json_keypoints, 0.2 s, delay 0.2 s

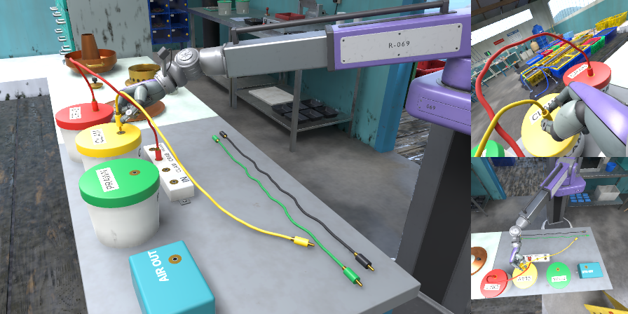R 745 -501 168, 72 49 -49, 49 -86 -13, 0, tips 14 37 122, 16 63 122, 7 32 69, -8 29 64, -17 31 56. Base. Camera 1045 359 521, -54 -70 -47, -80 61 0
{"arm": {"points": [658.3, -558.9, 227.2, 740.0, -492.0, 169.3, 749.9, -509.2, 166.7], "thumb": [14.4, 37.3, 122.0], "index": [16.4, 62.8, 122.4], "middle": [6.7, 32.4, 69.4], "ring": [-8.1, 28.5, 64.1], "little": [-17.0, 30.6, 56.4]}, "base": [0.0, 0.0, 0.000]}

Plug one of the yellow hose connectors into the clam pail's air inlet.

{"arm": {"points": [657.7, -558.3, 226.1, 739.6, -491.4, 168.6, 749.6, -508.8, 166.1], "thumb": [18.6, 51.6, 116.8], "index": [17.5, 50.4, 119.3], "middle": [6.7, 32.4, 69.3], "ring": [-8.6, 28.6, 62.4], "little": [-16.2, 30.7, 57.2]}}
